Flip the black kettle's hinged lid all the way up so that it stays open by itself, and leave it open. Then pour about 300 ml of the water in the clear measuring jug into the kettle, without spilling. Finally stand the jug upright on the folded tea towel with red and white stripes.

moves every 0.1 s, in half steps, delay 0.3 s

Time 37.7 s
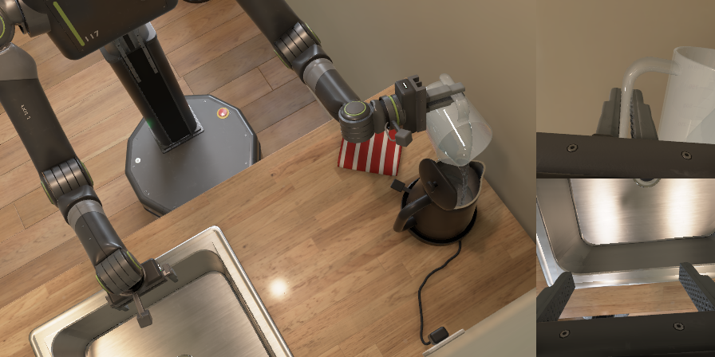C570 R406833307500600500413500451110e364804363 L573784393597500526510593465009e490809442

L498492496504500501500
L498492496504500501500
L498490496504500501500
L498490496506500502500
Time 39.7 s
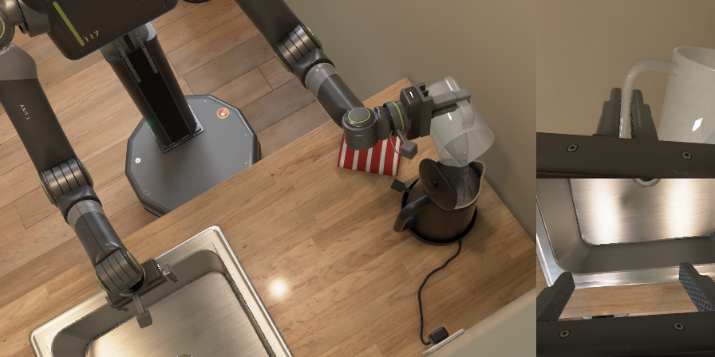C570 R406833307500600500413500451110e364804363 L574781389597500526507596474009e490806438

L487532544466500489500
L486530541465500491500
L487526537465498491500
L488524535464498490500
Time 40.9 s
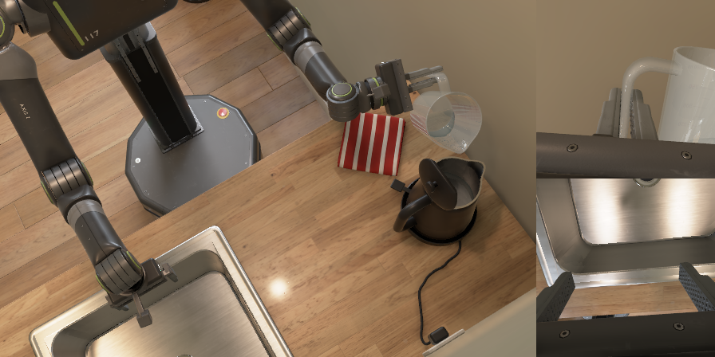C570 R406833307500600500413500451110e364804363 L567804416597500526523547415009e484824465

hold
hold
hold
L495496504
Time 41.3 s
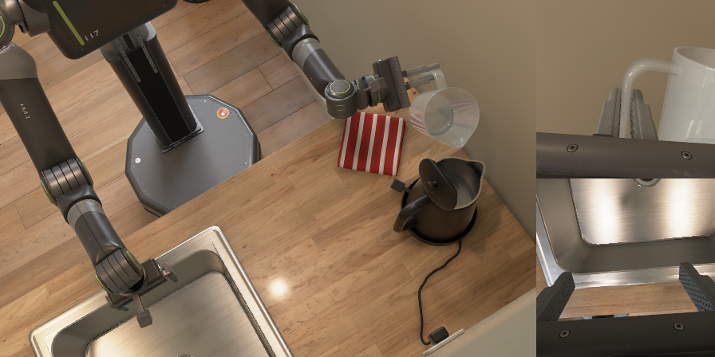C570 R406834307500600500413500451110e365804363 L567804416597500526523546414009e483825466

L493496503
hold
L496496502
hold
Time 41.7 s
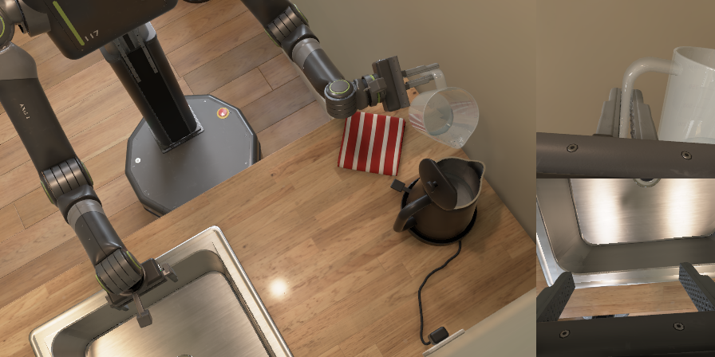C570 R406833307500600500413500451110e364804363 L566804416597500526523546414009e483825466

hold
L490502508495502497500
L481510514489502495500
L471522521482504495500
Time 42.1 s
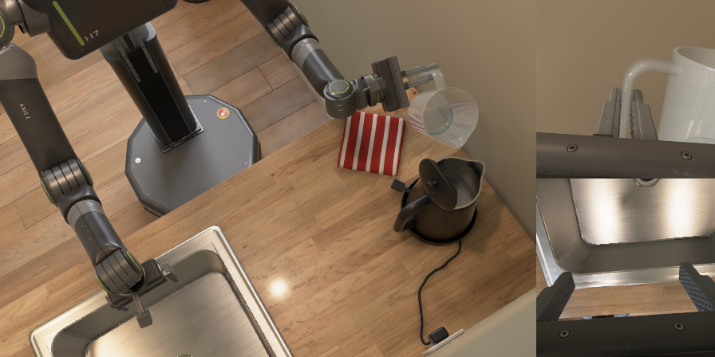C570 R406833307500600500413500451110e364804363 L566804416597500526523546414009e483825466

L462534530476508493500
L456550536470514491500
L452566535466520494500
L454578529465528495500
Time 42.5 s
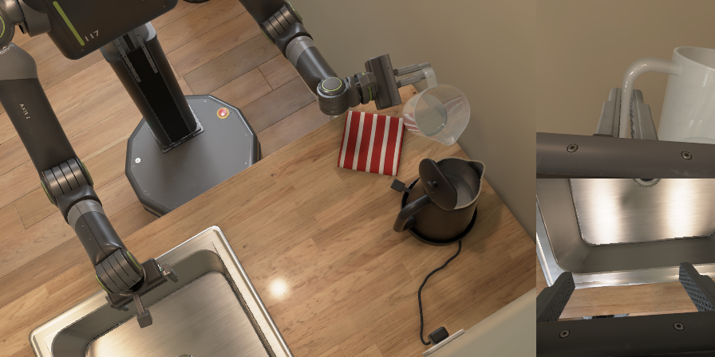C570 R406833307500600500413500451110e364804363 L561809421598500522521534408009e477829473

L456584521468534497500
L459586513474534499500
L462588510477530501500
L468580507484524501500
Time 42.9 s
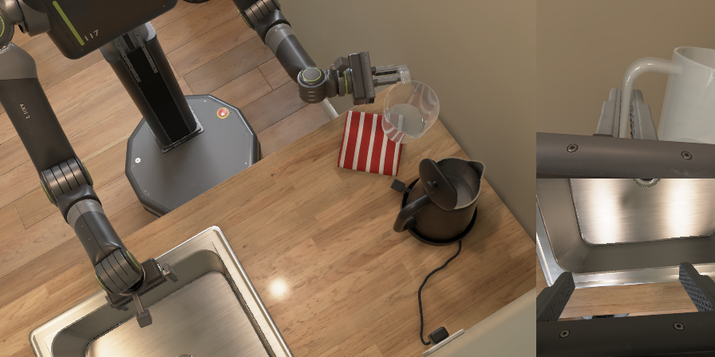C570 R405833307500600500413500451110e365804363 L551826427600500501501508400009e462835491

L476568507492518502500
L484552506494510501500
L489538505
L494524501
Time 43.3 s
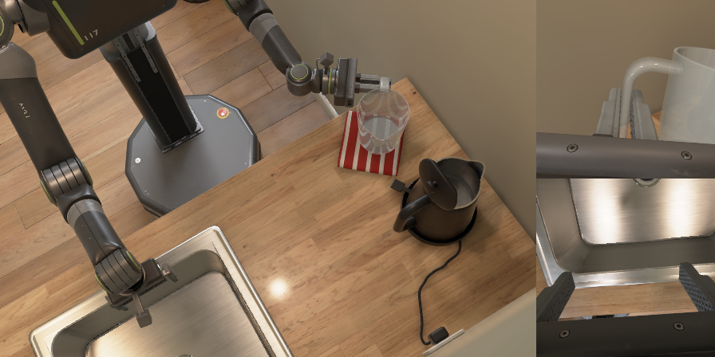C570 R406833307500600500413500451110e365804363 L544846429598500481481496402009e453836501

L497516501
L499508502
hold
hold
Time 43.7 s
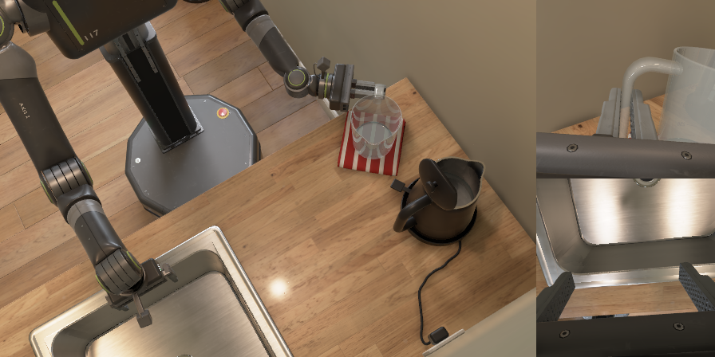C570 R406833307500600500413500451110e365804363 L543851429598500481481495402009e451837501

L499502502
hold
hold
L499504502502500501521
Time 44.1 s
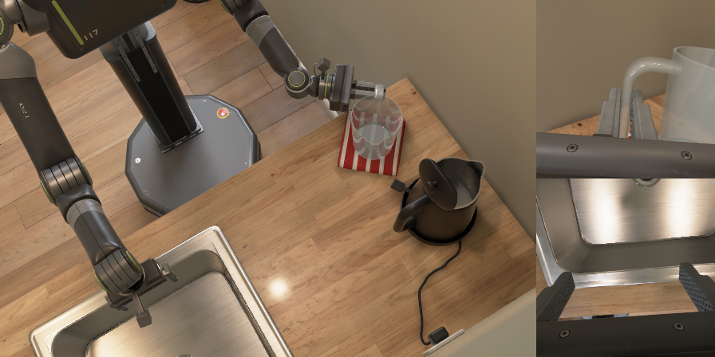C570 R405833307500600500413500451110e365804363 L543851429598500481481495402009e451837501

hold
L499502502500500500500
hold
hold
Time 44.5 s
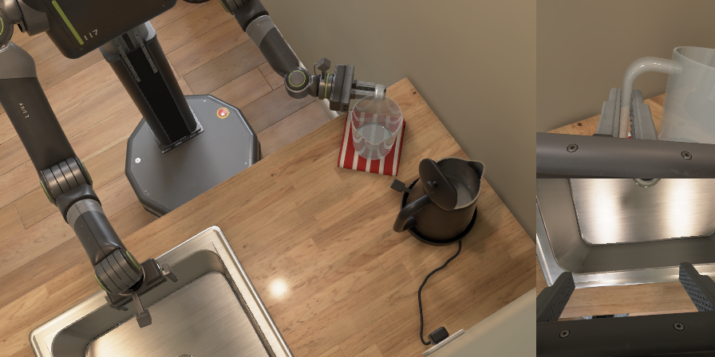C570 R405833307500600500413500451110e365803363 L543851429598500481481495402016e451837501

L496498502
L492498504
L485498507
L473498508
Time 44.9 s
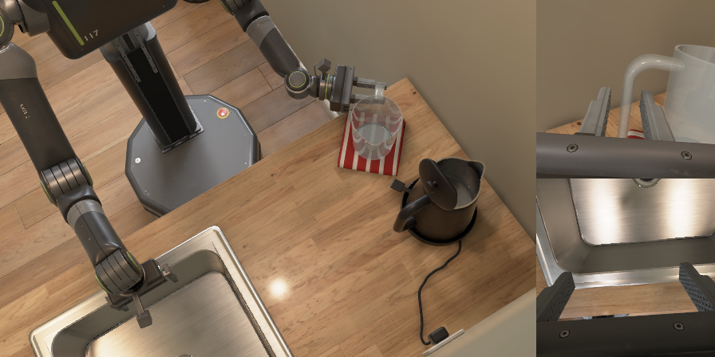C570 R406833307500600500413500451110e365804363 L543852429598500481481495402030e451837501

L456498511
L442492518500502500500
L433480524
L432468529
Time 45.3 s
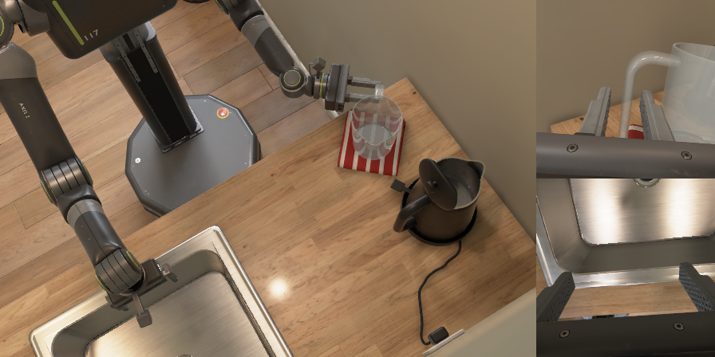C570 R406833307500600500413500451110e365804363 L537852430598500481481495402030e445837502

L441460530
L456462526
L473472518
L488484511
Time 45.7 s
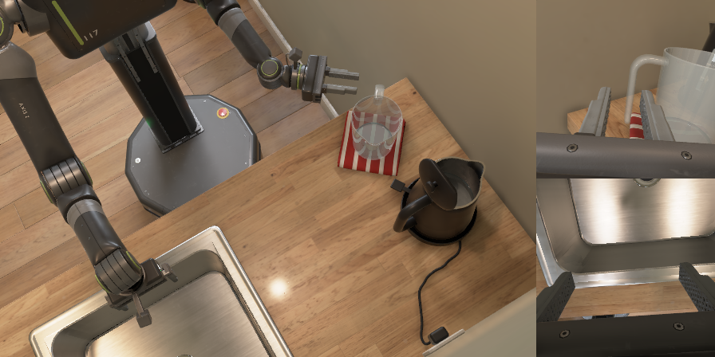C570 R405833307500600500413500451110e365804363 L522844437598501480480495402030e429835508

L494494505
L498498503
hold
hold
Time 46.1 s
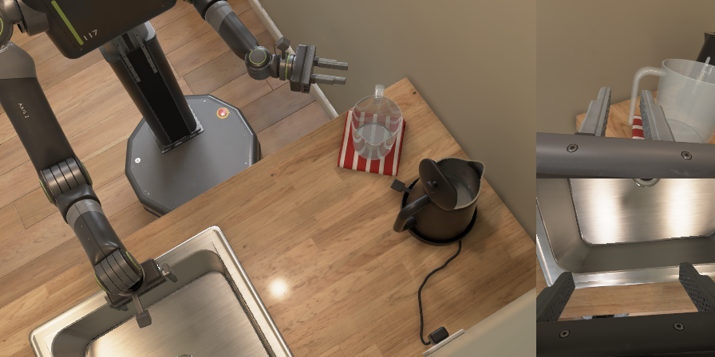C570 R405833307500600500413500451110e365803363 L519842439598500480480495402030e424834510

hold
hold
L502502501
L503502499
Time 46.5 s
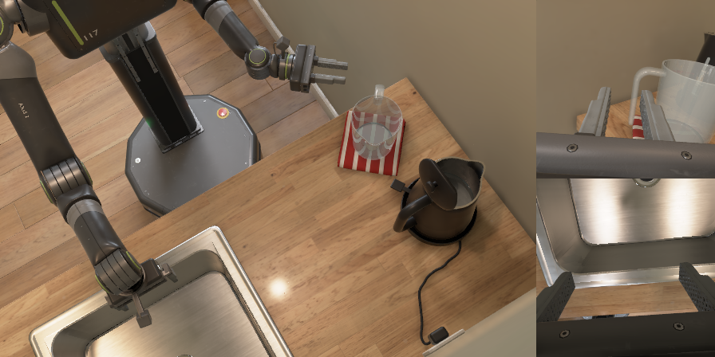C570 R405833307500600500413500451110e365803363 L519841439598500480480495402030e424834510

L500500500
hold
hold
hold
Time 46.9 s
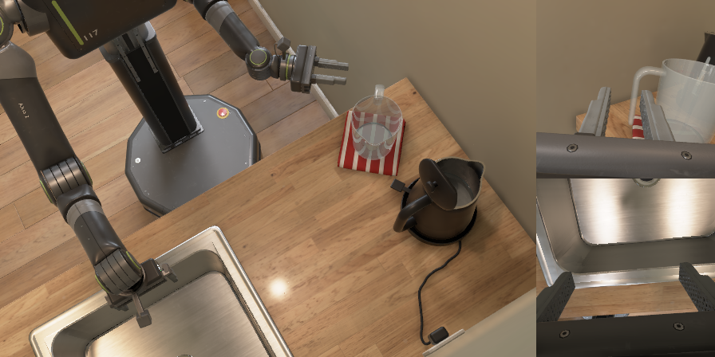C570 R405833307500600500413500451110e365803363 L520842438598500480480495402030e425834510

hold
hold
hold
hold
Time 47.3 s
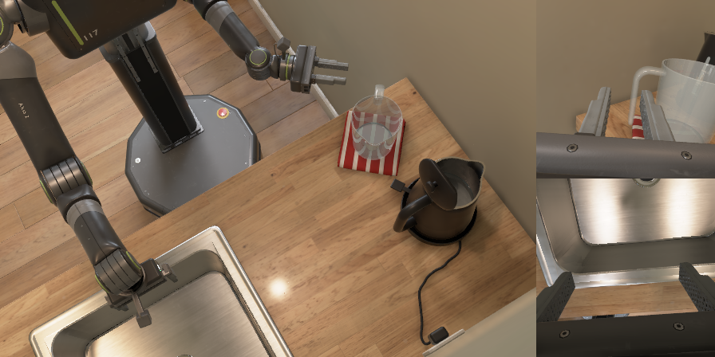C570 R405833307500600500413500451110e365803363 L520842438598500480480495402030e424834510

hold
hold
hold
hold
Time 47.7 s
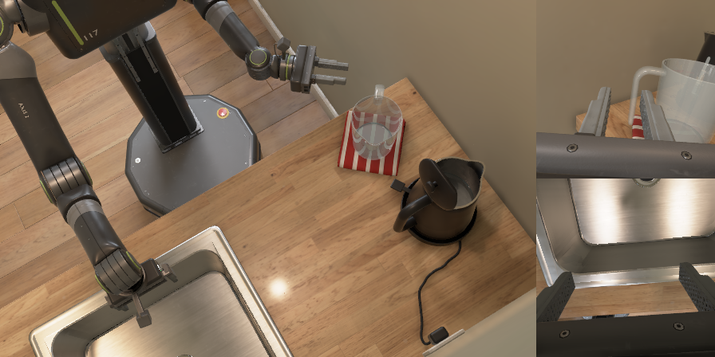C570 R405833307500600500413500451110e365803363 L520842438598500480480495402030e424834510

hold
hold
hold
hold
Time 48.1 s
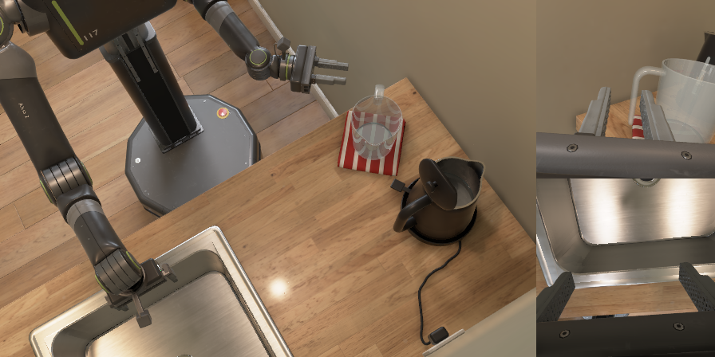C570 R405833307500600500413500451110e365803363 L520842438598500480480495402030e424834510

hold
hold
hold
hold
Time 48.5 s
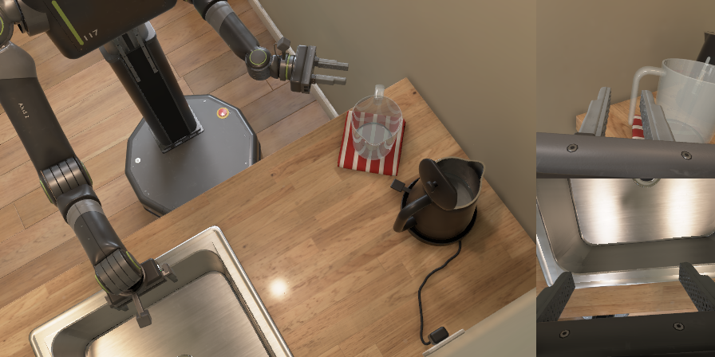C570 R405833307500600500413500451110e365803363 L520842438598500480480495402030e424834510

done
